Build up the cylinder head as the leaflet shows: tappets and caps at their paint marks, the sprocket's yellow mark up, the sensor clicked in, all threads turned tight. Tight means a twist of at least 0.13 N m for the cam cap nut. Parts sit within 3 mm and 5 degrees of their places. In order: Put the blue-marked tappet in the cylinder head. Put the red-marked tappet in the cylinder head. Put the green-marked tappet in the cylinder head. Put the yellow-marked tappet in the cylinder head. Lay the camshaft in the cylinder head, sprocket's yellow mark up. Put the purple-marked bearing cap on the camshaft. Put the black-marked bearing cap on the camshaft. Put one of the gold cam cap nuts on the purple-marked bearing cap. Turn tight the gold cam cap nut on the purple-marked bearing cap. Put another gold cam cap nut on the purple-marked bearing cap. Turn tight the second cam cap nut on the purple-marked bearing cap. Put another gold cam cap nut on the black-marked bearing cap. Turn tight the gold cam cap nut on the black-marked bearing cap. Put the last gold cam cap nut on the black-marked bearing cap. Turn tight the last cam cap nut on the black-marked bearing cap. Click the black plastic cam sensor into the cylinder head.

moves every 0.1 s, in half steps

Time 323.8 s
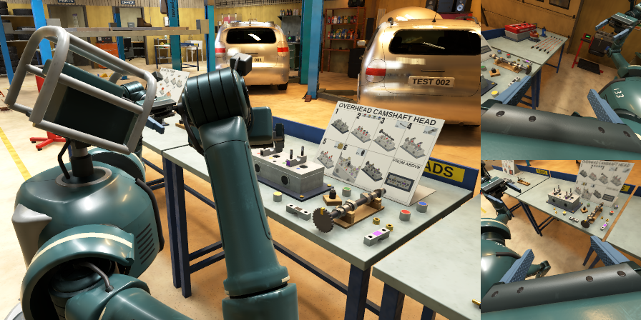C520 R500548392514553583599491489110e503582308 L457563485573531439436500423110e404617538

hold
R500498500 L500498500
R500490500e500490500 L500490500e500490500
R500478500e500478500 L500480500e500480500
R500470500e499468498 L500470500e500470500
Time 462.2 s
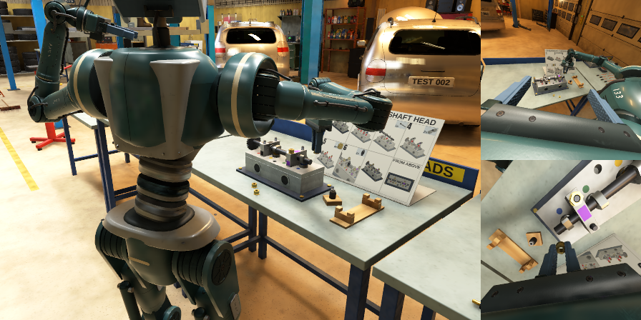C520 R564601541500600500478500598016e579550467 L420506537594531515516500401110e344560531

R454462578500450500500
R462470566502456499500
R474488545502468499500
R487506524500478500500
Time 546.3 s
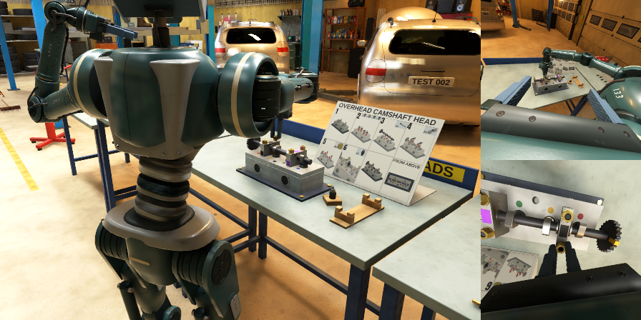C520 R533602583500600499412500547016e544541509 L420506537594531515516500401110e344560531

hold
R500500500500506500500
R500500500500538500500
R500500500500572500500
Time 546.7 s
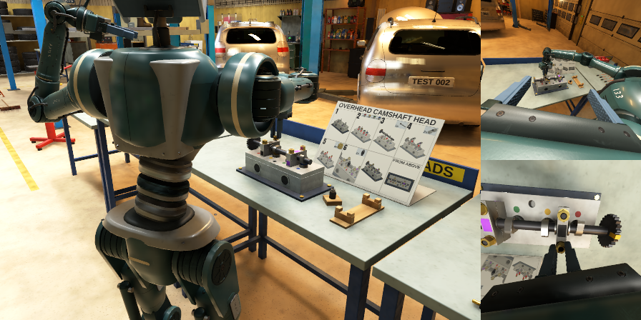C520 R533602583500600499418500557016e544541509 L420506537594531515516500401110e344560531

R500500500500594500500
R500500500500606500500
R500500500500610500500
R500500500500612500500
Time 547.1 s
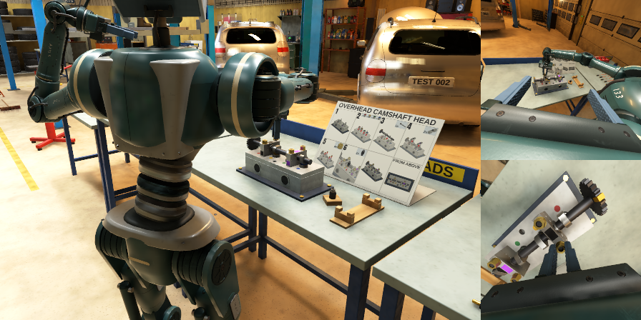C520 R533602583499600499490501599016e543541509 L420506537594531515516500401110e344560531

R500500500500612500500
R500500500500612500500
R500500500499612498500
R499500498499612498500
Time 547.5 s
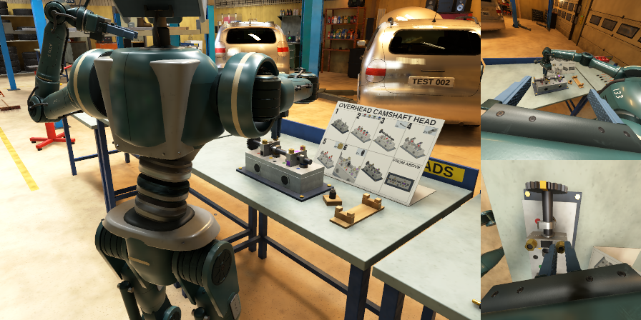C520 R533602583500600499567501574016e543542509 L420506537594531515516500401110e344560531

R499500498502610499500
R499500498500612500500
R499500498500612500500
R499500498500610500500
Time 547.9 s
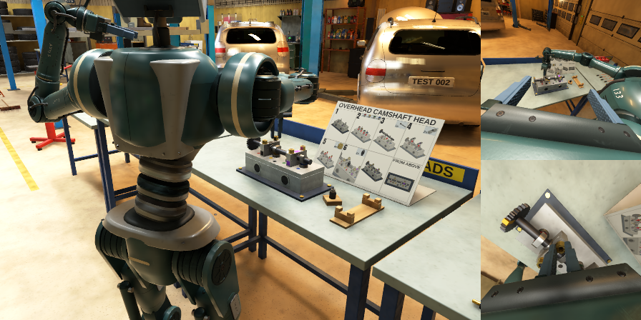C520 R533602583500600500599500510016e544542509 L420506537594531515516500401110e344560531

R499500498500612500500
R499500498500612500500
R499500498500612500500
R499500498500612500500
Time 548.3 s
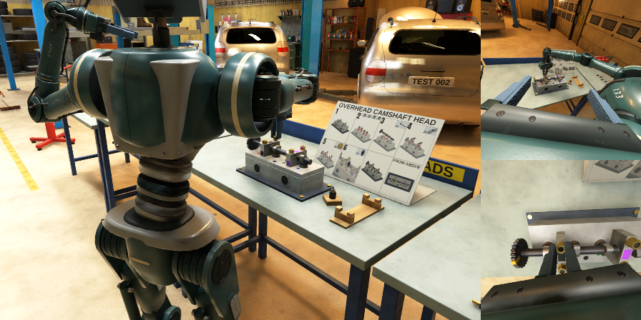C520 R533602583500600500574500433016e544542509 L420506537594531515516500401110e344560531

R497500499500610500500
R497500499500610500500
R497500499500612500500
R497500499500612500500
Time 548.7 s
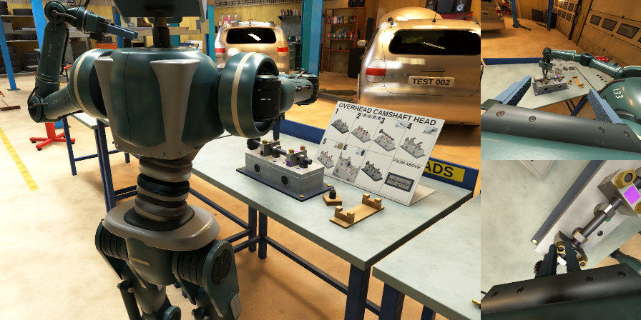C520 R533602583500600499491499400016e544542509 L420506537594531515516500401110e344560531

R497500499500612500500
R497500499500610500500e498510501
R498500501500602500500
R498500501500588500510
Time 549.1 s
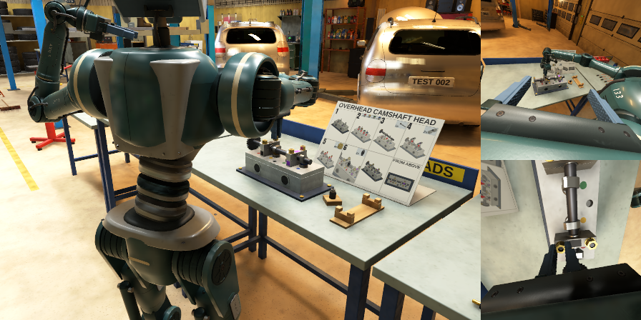C520 R533602583500600499423499436016e543544509 L420506537594531515516500401110e344560531

R498500501500552500509
R500500500500518500500
hold
R500500500500494500500
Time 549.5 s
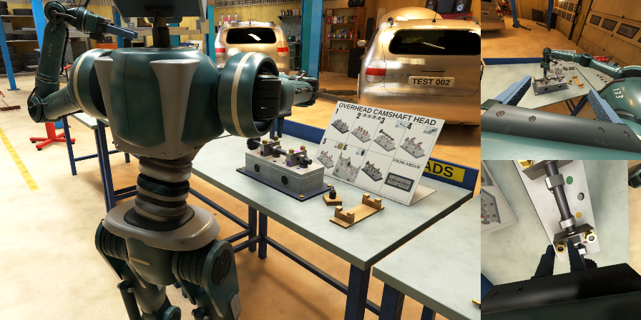C520 R533602583500600499414499448025e543544509 L420506537594531515516500401110e344560531

R500500500500464500500
R500500500500430500500
R500500500500406500500
R500500500500394500500
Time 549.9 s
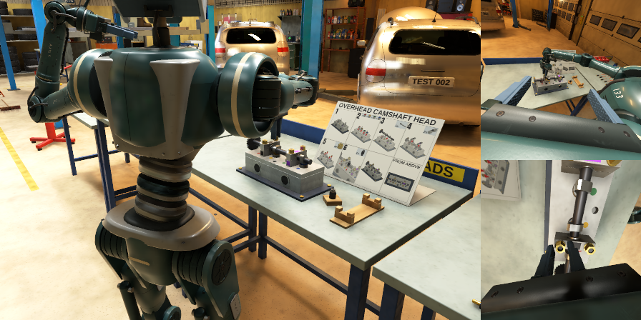C520 R533602583500600499445499416025e543543509 L420506537594531515516500401110e344560531

R500500500500390500500
R500500500500388500500
R500500500500388500500
R500500500500388500500
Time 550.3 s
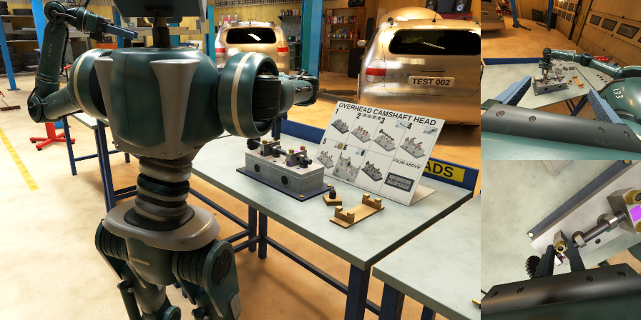C520 R533602583500600499535500406025e544543509 L420506537594531515516500401110e344560531

R500500500500388500500
R500500500500388500500
R500500500500388500500
R500500500500390500500
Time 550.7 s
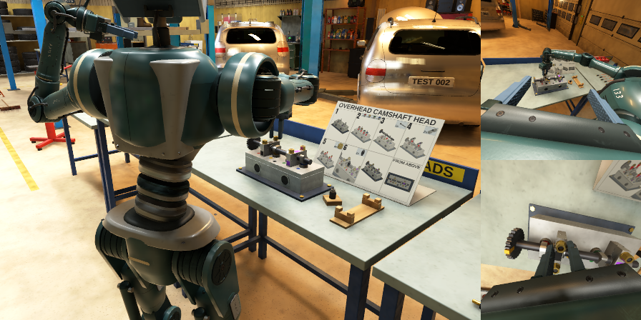C520 R533602583500600500593500463025e544543509 L420506537594531515516500401110e344560531

R500500500500390500500
R500500500498388501500
R500500500498388501500
R500500500500388500500
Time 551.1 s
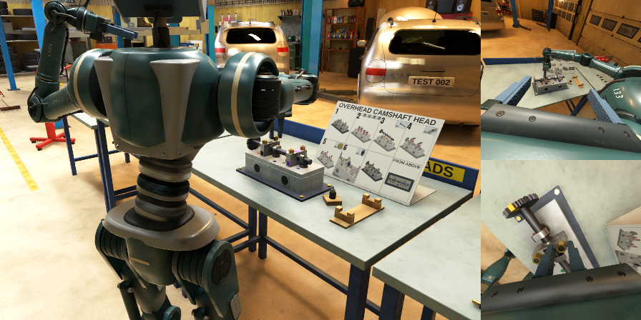C520 R533602583500600499590501544025e543542509 L420506537594531515516500401110e344560531

R501500502500388500500
R500500500500388500500
R500500500500388500500
R502500499500388500500
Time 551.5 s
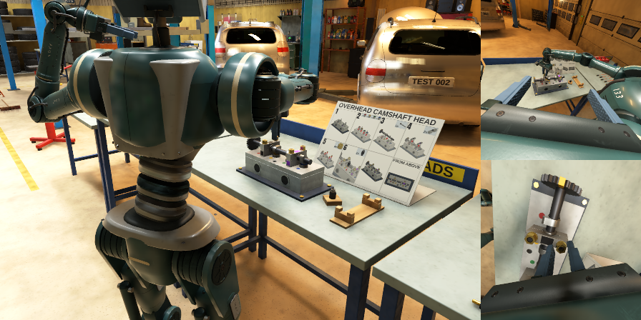C520 R533602583500600500537500593025e544542509 L420506537594531515516500401110e344560531

R500500500498390501500
R500500500498390501500
R498500501500388500500
R500500500500390500500
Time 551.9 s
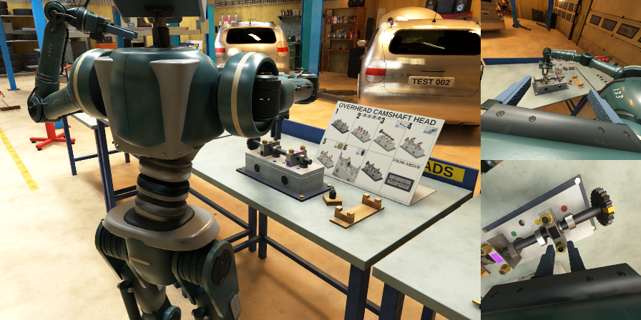C520 R533602583500600500448500585025e544542509 L420506537594531515516500401110e344560531

R502500499500398500500
R500500500500414500500
R500500500500448500500
hold
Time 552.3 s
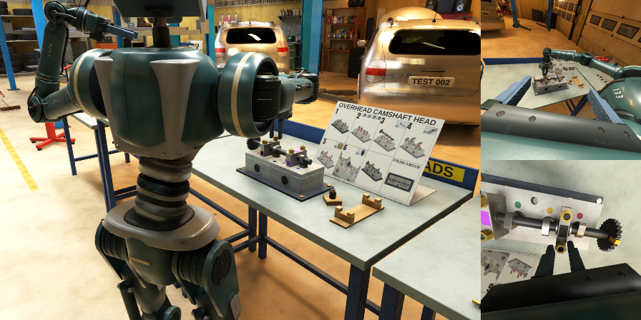C520 R533602583500600500413500548025e544542509 L420506537594531515516500401110e344560531

hold
hold
R500500500500500500484
hold
hold
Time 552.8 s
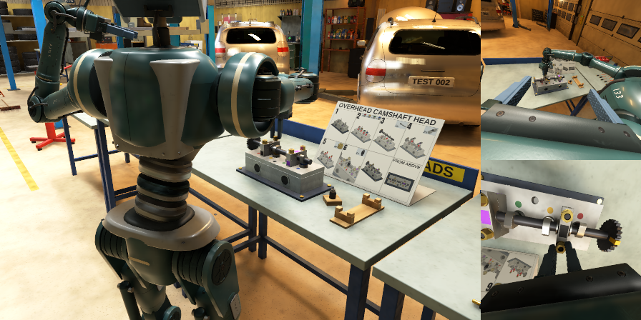C520 R533602583500600500412500548016e544542509 L420506537594531515516500401110e344560531

hold
R500500500500520500500
R500500500500554500500
R500500500500584500500
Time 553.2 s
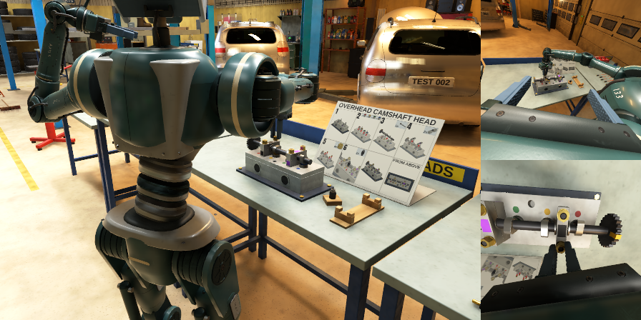C520 R533602583500600500418500558016e544542509 L420506537594531515516500401110e344560531

R500500500500600500500
R500500500500608500500
R500500500500612500500
R500500500500612500500
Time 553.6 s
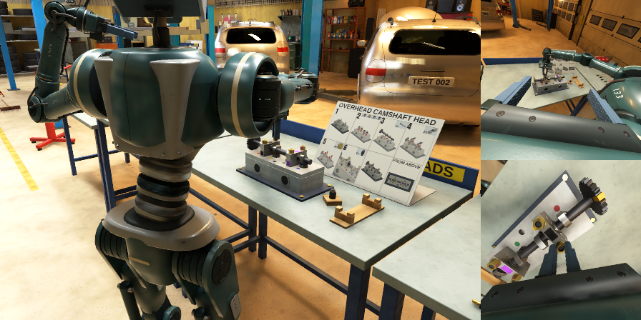C520 R533602583500600499491501600016e543542509 L420506537594531515516500401110e344560531

R500500500500610500500
R500500500500612500500
R500500500500612500500
R499500498500612500500
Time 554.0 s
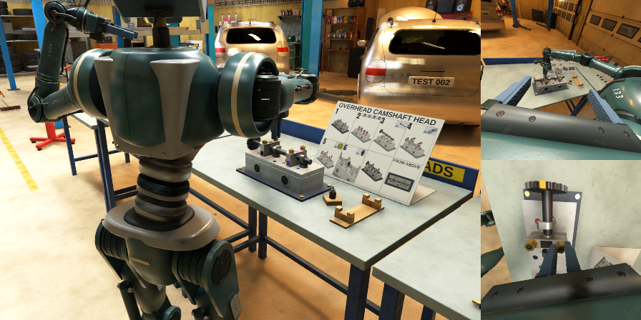C520 R533602583499600499567501574016e543542509 L420506537594531515516500401110e344560531

R499500498500612500500
R499500498500612500500
R499500498500612500500
R499500498500610500500
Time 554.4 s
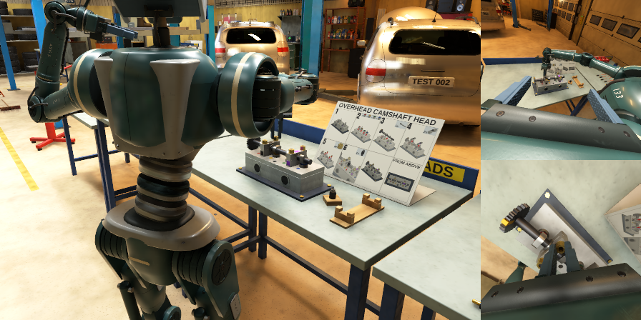C520 R533602583499600500600501499016e544542509 L420506537594531515516500401110e344560531

R499500498499610498500
R499500498499612498500
R499500498500612500500
R499500498500612500500
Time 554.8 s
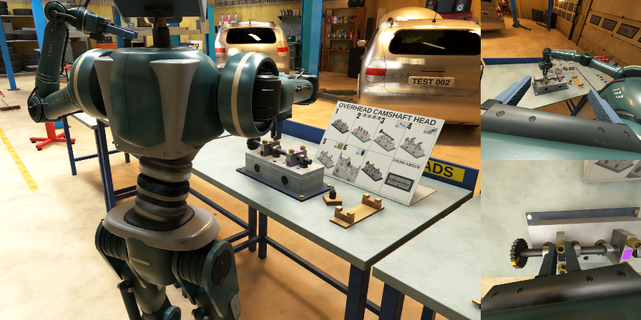C520 R533602583500600500567500426016e544542509 L420506537594531515516500401110e344560531

R497500499500612500500
R497500499500612500500
R497500499500610500500
R497500499500610500500
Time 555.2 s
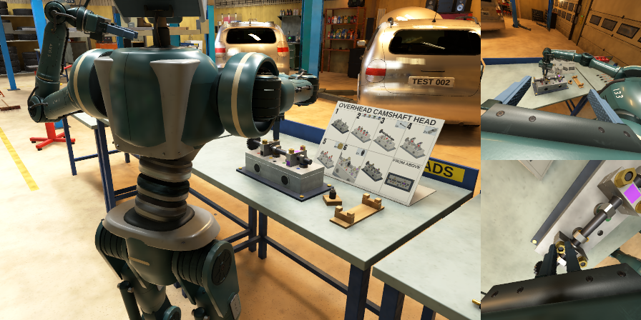C520 R533602583500600499490499401016e543543509 L420506537594531515516500401110e344560531

R497500499500612500500
R498500501500606500500
R498500501500596500500
R498500501500570500510
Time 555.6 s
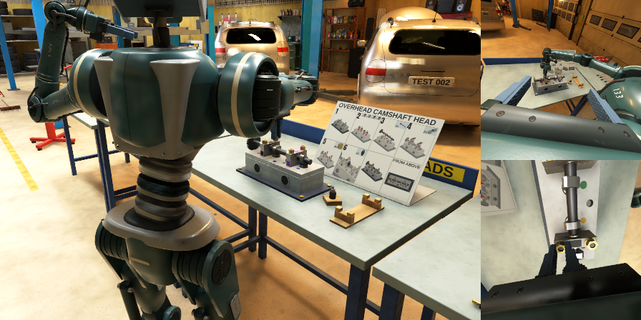C520 R533602583500600499423499436016e543543509 L420506537594531515516500401110e344560531

R498500501500532500509
hold
hold
R502500499500482500500
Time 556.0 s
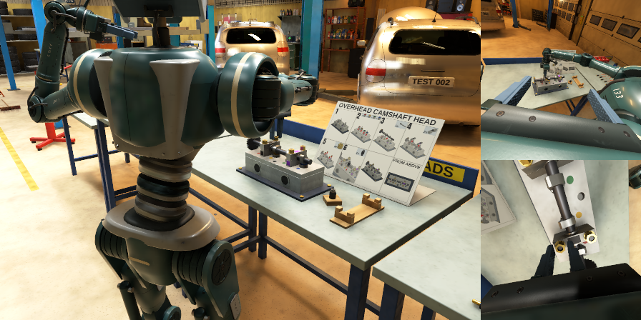C520 R533602583500600499415499448025e543543509 L420506537594531515516500401110e344560531

R502500499500448500500
R500500500500416500500
R500500500500398500500
R500500500500390500500
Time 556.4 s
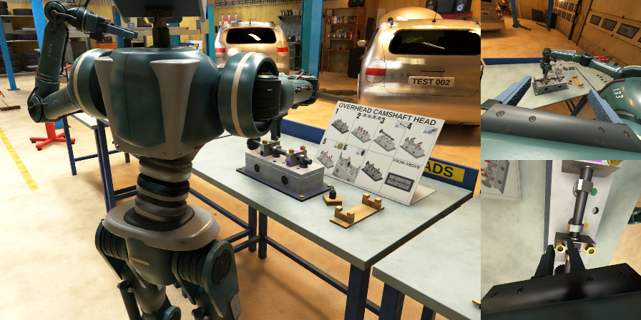C520 R533603583500600499455499411025e543543509 L420506537594531515516500401110e344560531

R500500500500388500500
R500500500500388500500
R500500500500390500500
R500500500500390500500
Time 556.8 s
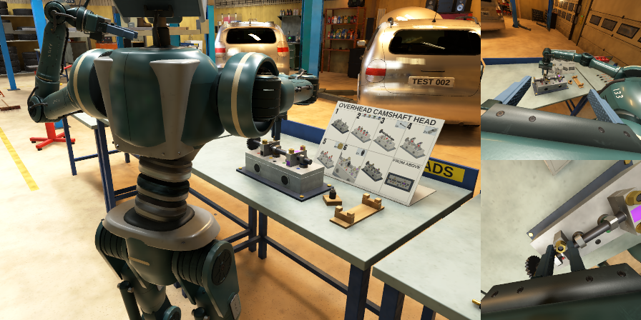C520 R533602583500600500535500406025e544543509 L420506537594531515516500401110e344560531

R500500500500388500500
R500500500500388500500
R500500500498388501500
R500500500498388501500
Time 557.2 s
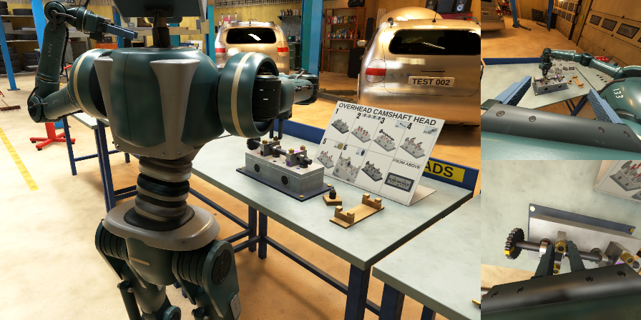C520 R533602583500600499593500463025e543542509 L420506537594531515516500401110e344560531

R500500500500388500500
R500500500500388500500
R502500499500390500500
R500500500500390500500
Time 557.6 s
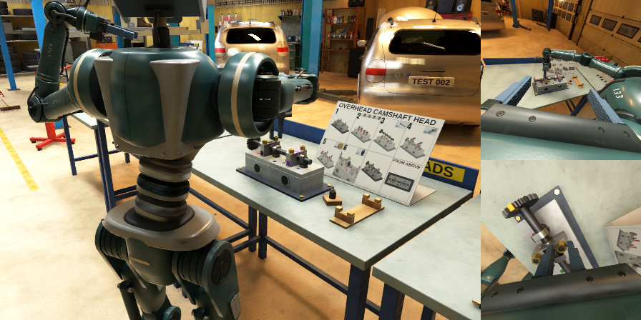C520 R533602583500600499590500544025e543542509 L420506537594531515516500401110e344560531

R500500500500388500500
R500500500498388501500
R500500500498388501500
R500500500500388500500
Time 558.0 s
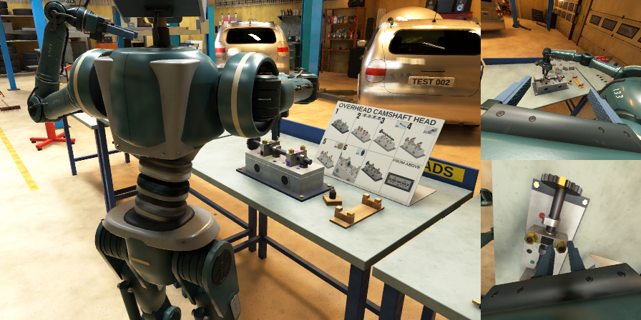C520 R533602583500600499537501593025e543542509 L420506537594531515516500401110e344560531

R500500500500390500500
R502500499500390500500
R500500500500388500500
R500500500500394500500
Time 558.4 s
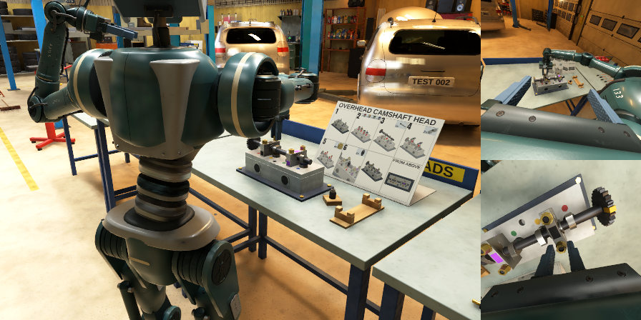C520 R533602583500600500447500585025e544542509 L420506537594531515516500401110e344560531

R498500501498404501500
R500500500498430501500
R500500500500466500500
hold
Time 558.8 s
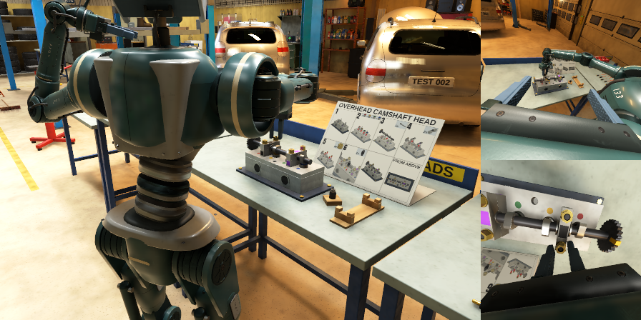C520 R533602583500600499412500548025e544542509 L420506537594531515516500401110e344560531

hold
hold
R500500500500502500484
hold
hold
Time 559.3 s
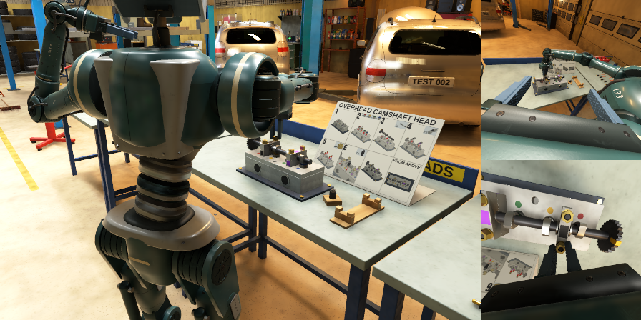C520 R533602583500600500412500548017e544542509 L420506537594531515516500401110e344560531

hold
R500500500500518500500
R500500500500554500500
R500500500500584500500
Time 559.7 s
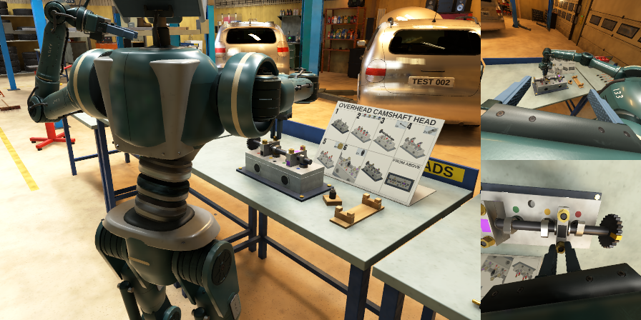C520 R533602583500600499423500563016e544542509 L420506537594531515516500401110e344560531

R500500500500602500500
R500500500500608500500
R500500500500610500500
R500500500500612500500
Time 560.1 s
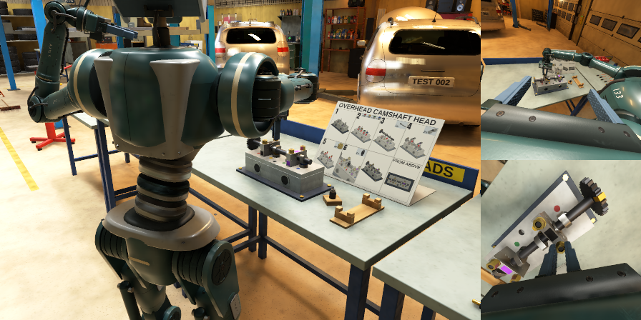C520 R533603583500600499490501600016e543542509 L420506537594531515516500401110e344560531

R500500500500612500500
R500500500502612499500
R500500500502612499500
R499500498500612500500
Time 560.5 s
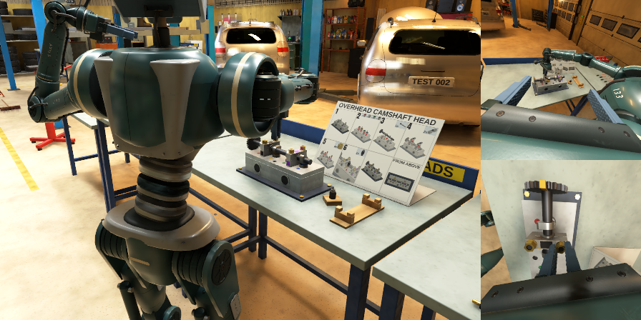C520 R533603583500600500567500574016e544542509 L420506537594531515516500401110e344560531

R499500498500612500500
R499500498500610500500
R499500498500610500500
R499500498500612500500
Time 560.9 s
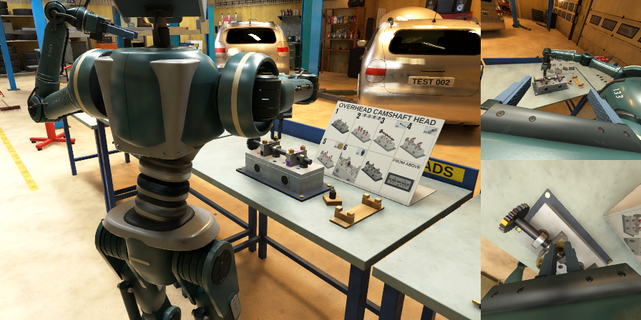C520 R533603583500600500600500500016e544542509 L420506537594531515516500401110e344560531

R499500498500612500500
R499500498500612500500
R499500498500612500500
R497500499500612500500
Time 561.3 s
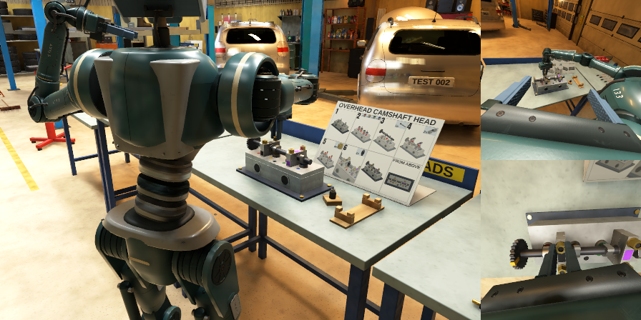C520 R533603583500600500567500426016e544542509 L420506537594531515516500401110e344560531

R497500499500612500500
R497500499500610500500
R497500499500610500500e498510501
R497500499500612500500
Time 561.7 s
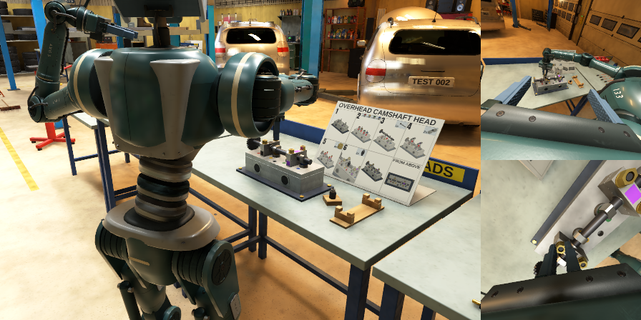C520 R533603583500600499490499400016e543543509 L420506537594531515516500401110e344560531

R497500499500612500500
R497500499500606500500
R498500501500596500500
R498500501500570500510
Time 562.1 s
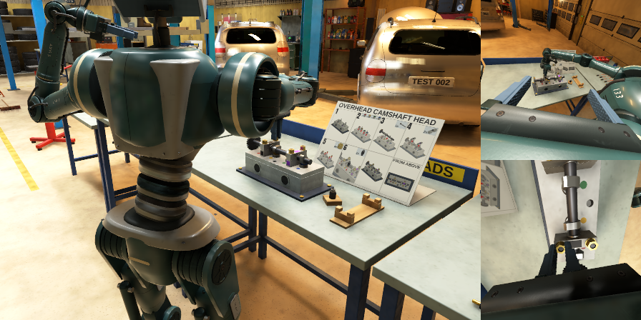C520 R533603583500600499428499430016e543544509 L420506537594531515516500401110e344560531

R498500501500534500509
hold
hold
R502500499500480500500
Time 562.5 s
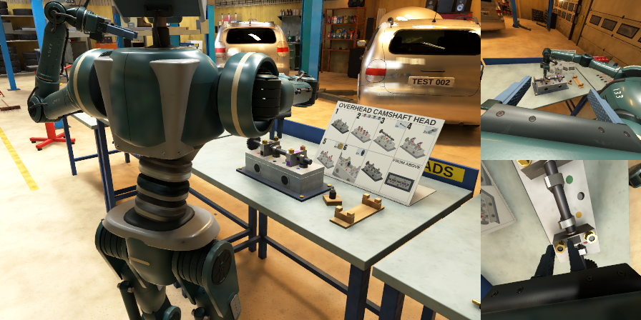C520 R533603583500600499414499449025e543544509 L420506537594531515516500401110e344560531

R500500500500446500500
R500500500500416500500
R500500500500398500500
R500498500500392500500
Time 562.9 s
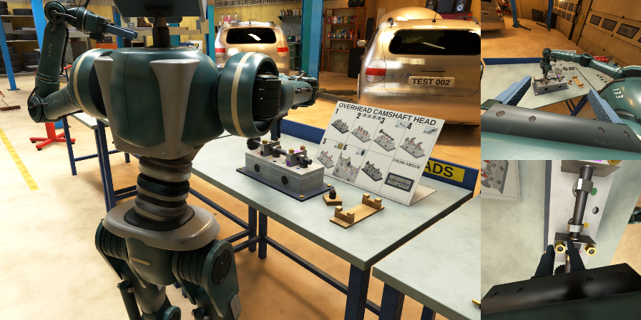C520 R533603583500600499454499411025e543544509 L420506537594531515516500401110e344560531

R500498500500390500500
R500500500500388500500
R502500499500388500500
R501500502500388500500
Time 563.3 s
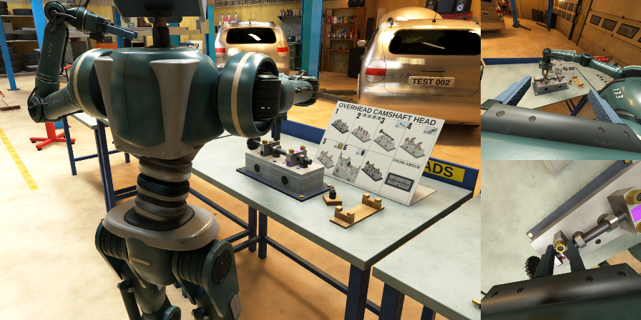C520 R533603583500600499525499403025e544543509 L420506537594531515516500401110e344560531

R501500502500388500500
R498500501500388500500
R500500500500390500500
R500500500498390501500
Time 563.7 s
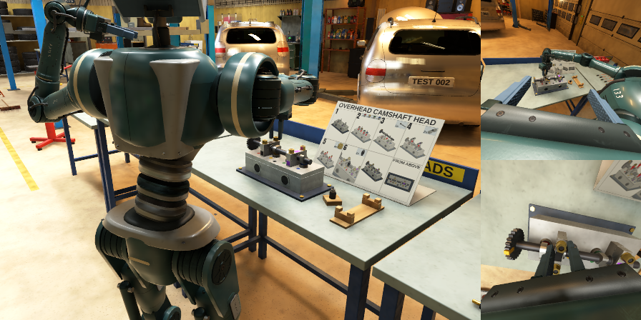C520 R533603583500600500589500454025e543543509 L420506537594531515516500401110e344560531

R500500500498388501500
R500500500500388500500
R502500499500388500500
R502500499500388500500
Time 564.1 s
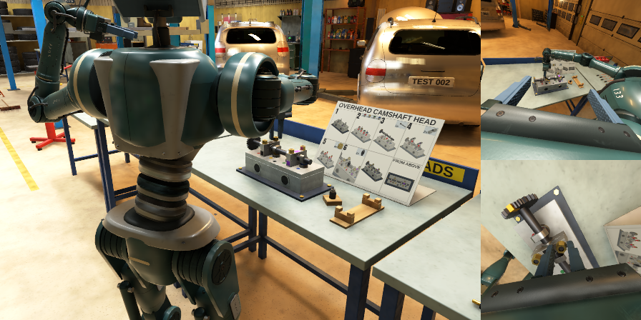C520 R533603583500600499590500544025e543542509 L420506537594531515516500401110e344560531

R500500500500388500500
R500500500498388501500
R500500500498390501500
R498500501500390500500
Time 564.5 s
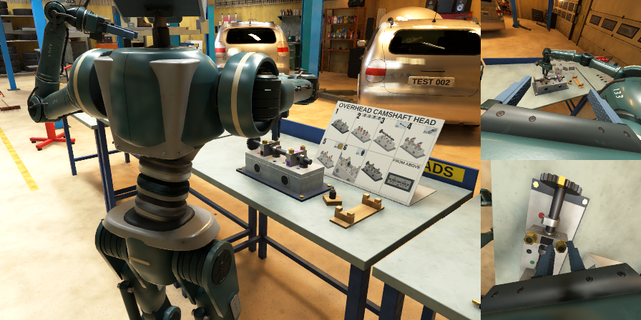C520 R533603583500600499528501596025e543542509 L420506537594531515516500401110e344560531

R500500500500388500500
R500500500498388501500
R500500500498388501500
R499500498500394500500
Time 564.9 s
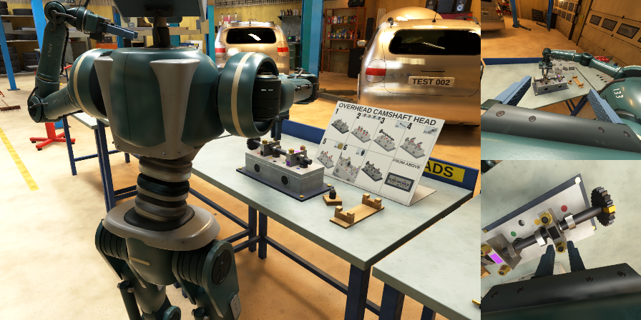C520 R533603583500600499448501585025e543542509 L420506537594531515516500401110e344560531

R500500500500404500500
R502500499500430500500
R500500500500466500500
hold
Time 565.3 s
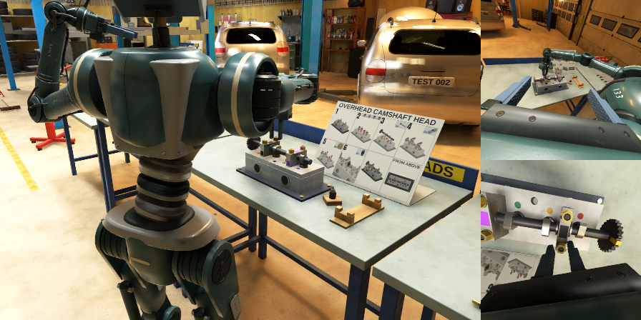C520 R533603583500600500413500549025e544542509 L420506537594531515516500401110e344560531

hold
R498500501500502500484
hold
hold
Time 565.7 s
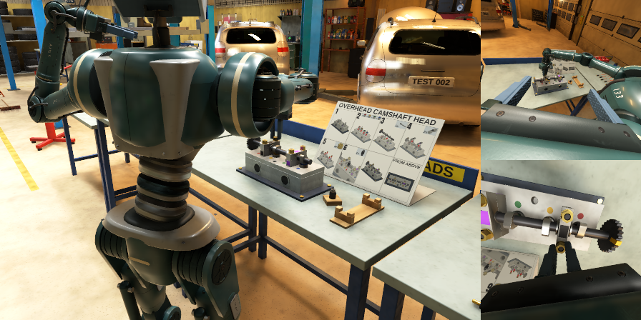C520 R533603583500600500413500549017e544542509 L420506537594531515516500401110e344560531

hold
R500500500500504500500
R500502500500532500500
R500502500500564500500
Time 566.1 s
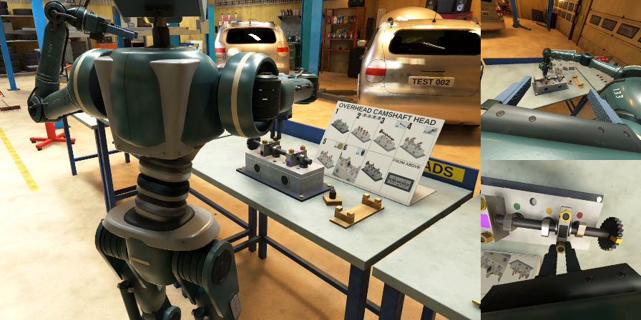C520 R533603583500600500418500557016e543542509 L420506537594531515516500401110e344560531

R500502500500588500500
R500502500500602500500
R500502500500610500500
R500502500500612500500
